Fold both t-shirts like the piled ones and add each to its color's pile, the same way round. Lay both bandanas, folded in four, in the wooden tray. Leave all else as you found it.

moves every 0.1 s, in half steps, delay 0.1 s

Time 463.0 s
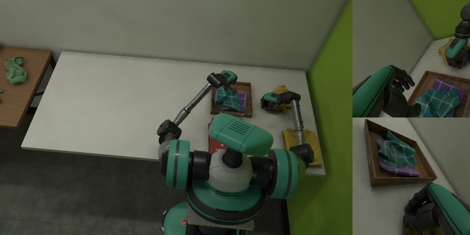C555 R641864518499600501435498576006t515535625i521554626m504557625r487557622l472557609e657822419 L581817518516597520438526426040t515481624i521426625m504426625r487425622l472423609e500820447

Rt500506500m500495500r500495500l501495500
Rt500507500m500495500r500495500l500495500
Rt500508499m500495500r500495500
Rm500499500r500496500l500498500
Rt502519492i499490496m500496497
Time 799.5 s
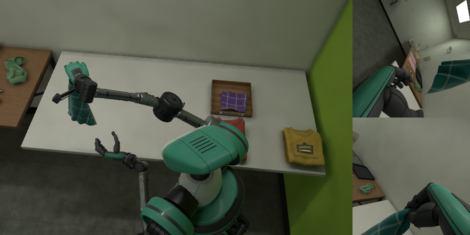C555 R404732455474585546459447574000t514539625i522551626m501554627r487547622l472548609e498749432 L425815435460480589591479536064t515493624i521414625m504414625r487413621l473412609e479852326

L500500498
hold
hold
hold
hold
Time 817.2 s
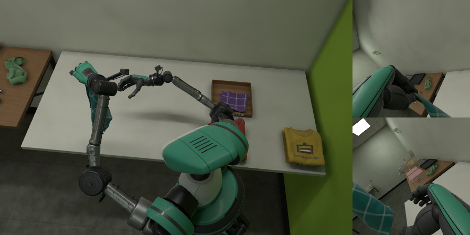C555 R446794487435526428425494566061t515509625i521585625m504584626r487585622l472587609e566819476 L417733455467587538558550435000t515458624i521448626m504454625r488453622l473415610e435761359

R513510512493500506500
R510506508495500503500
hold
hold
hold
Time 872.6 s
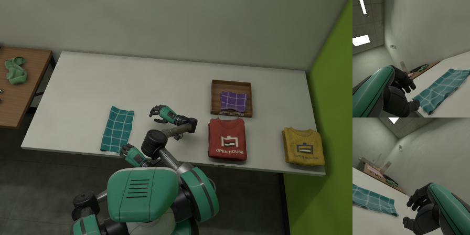C555 R483846484435569533443428539022t515528624i521566625m504565626r487566622l472568609e484787412 L449846434453568557557572461022t515472625i521435625m504435625r487434621l473432609e412828359

B507573425
B507572426
B507569428
B506566432
B506562436
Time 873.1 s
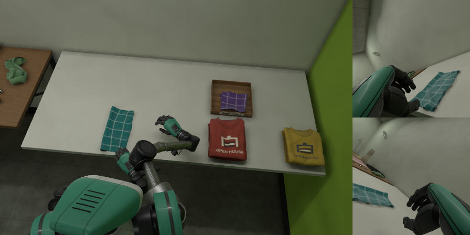C555 R490846469446569548455428552022t515528624i521566625m504565626r487566622l472568609e473787398 L445846429470568567546572448022t515472625i521435625m504435625r487434621l473432609e390828366

B505557441
B504552446
B503546453
B503540459
B502533466
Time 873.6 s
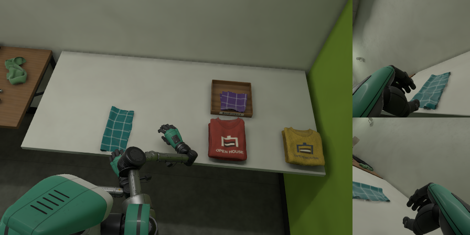C555 R493846457456569558466428560022t515528624i521566625m504565626r487566622l472568609e462787390 L441846426483568572535572440022t515472625i521435625m504435625r487434621l473432609e374828375

B501526473
B501518482
B501510490
hold
hold
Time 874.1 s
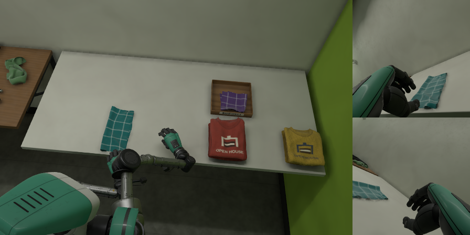C555 R494846452461569561470428562022t515528624i521566625m504565626r487566622l472568609e457787388 L440846426488568573530572437022t515472625i521435625m504435625r487434621l473432609e368828380

hold
hold
hold
Re496510499
Re482530493
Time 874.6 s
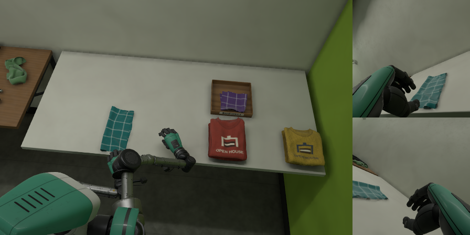C555 R494846452461569561470428562022t515528624i521566625m504565626r487566622l472568609e457787388 L440846426488568573530572438022t515472625i521435625m504435625r487434621l473432609e368828381

R500502498e475546489
Re475552487
R498502498e478554484
Re483548485
hold
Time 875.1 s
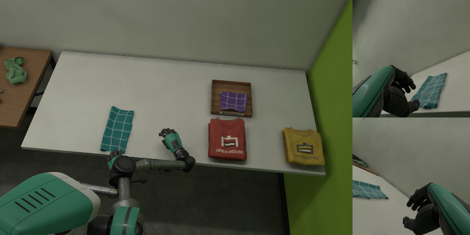C555 R494846452461569561470428562022t515528624i521566625m504565626r487566622l472568609e452797385 L440846426488568572530572437022t515472625i521435625m504435625r487434621l473432609e368828381

hold
hold
hold
R506496499
R518492496500502500500e506508499
R532486495500504498500e512514500
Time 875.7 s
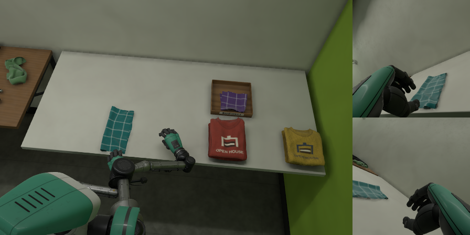C555 R495846452461569561470428562022t515528624i521566625m504565626r487566622l472568609e451800384 L440846426488568573530572438022t515472625i521435625m504435625r487434621l473432609e368828381

R545480493499504496500e518516498
R558470492501506494500e526518499
R567462488501506494500e532522497
R570458485500506492500e536526497
R574452482498504490500e542530495
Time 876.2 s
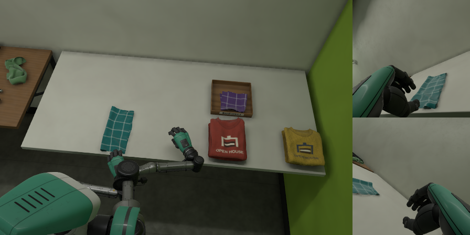C555 R509838450467571563470429564022t515528624i521566625m504565626r487566622l472568609e456804384 L440846426488568573530572438022t515472625i521435625m504435625r487434621l473432609e368828380

R572444481498502488500e545532493
R565440478497500486500e549534490
R554436476495498485500e552536485
R542434477490496484500e555538480
R525434483487494486500e557536478
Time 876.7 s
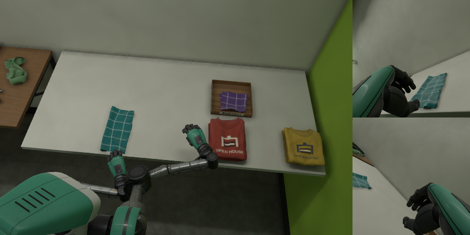C555 R525823445476576560461436566022t515528624i521566625m504565626r487566622l472568609e468813382 L440846426488568572530572437022t515472625i521435625m504435625r487434621l473432609e368828381

R504432491484490491500e558530476
R484430499479490496500e559524478
R467424507476492503500e559514479
R454422516471500510500e559506481
R452420524473508516500e563498481
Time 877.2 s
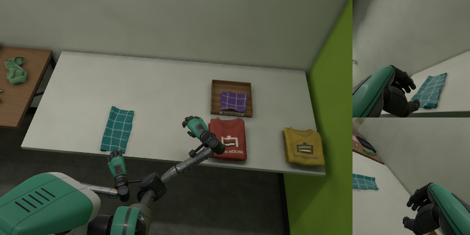C555 R522806444476587544454450573022t515528624i521566625m504565626r487566622l472568609e483820376 L440846426488568572530572437022t515472625i521435625m504435625r487434621l473432609e368828381

R455428530477518515500e565498476
R462438534484528510500e567500470
R467452538494534501500e569502461
R467468540505532493500e569506451
R463486536514526487500e570508444
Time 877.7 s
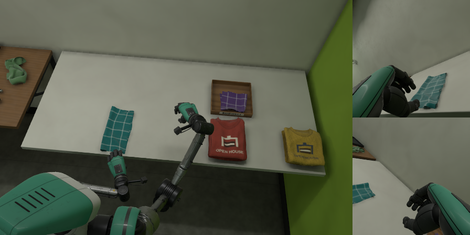C555 R511791452478591535473460588022t515528624i521566625m504565626r487566622l472568609e500819369 L440846426488568573530572438022t515472625i521435625m504435625r487434621l473432609e368828381

R452508533517518484500e567508439
R438528527517510484500e562506436
R428544517516500488500e556498437
R422558506513494493500e550496438
R421570494508490498500e545492444
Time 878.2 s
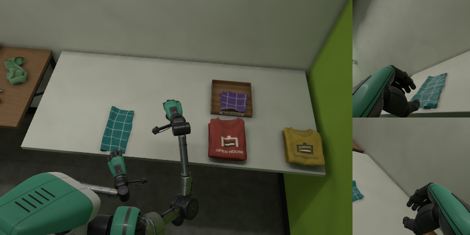C555 R496798459493588546475454585022t515528624i521566625m504565626r487566622l472568609e517819355 L440846426488568573530572438022t515472625i521435625m504435625r487434621l473432609e368828381

R427574485504488501500e540490449
R434574479501488504500e533488454
R444566475499488506500e527488462
R453558473499490506500e522488469
R464548475497492505500e517490476
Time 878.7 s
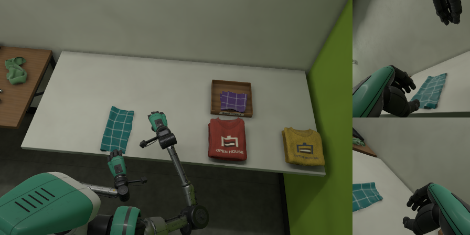C555 R478817454486588545468452582022t515528624i521566625m504565626r487566622l472568609e526817343 L440846426488568573530572438022t515472625i521435625m504435625r487434621l473432609e368828380

R476532483497494505500e511492483
R486518491e506494491
R495508495e503498495
hold
R500498500
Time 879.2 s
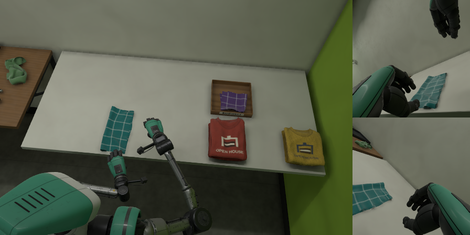C555 R474823451482588543466453582022t515528624i521566625m504565626r487566622l472568609e529815339 L440846426488568572530572437022t515472625i521435625m504435625r487434621l473432609e368828380

hold
hold
hold
R502498500
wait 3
R495502495502502502500t500494500i500505500m500506500r500506500l500506500 L487496505500504502500t500506500i500494500m500494500r500494500l500494500e479508496
